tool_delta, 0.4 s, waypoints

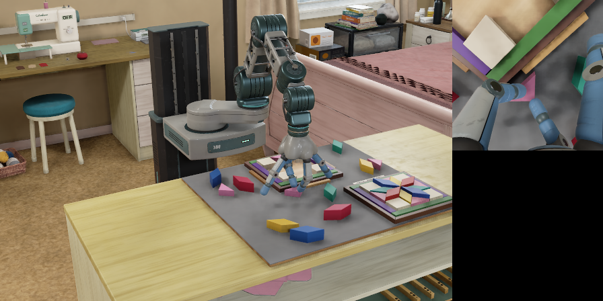R 185 780 1609, 0 100 0, 46 0 -89, 14, tips 0 -16 158, 112 0 148, 0 17 158, -112 0 148. Base. Camera 825, -1 38 92, 100 3 0

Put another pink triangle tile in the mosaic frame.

R499499494500500500486t500507497i493500505m500491496r508500506 B500500500
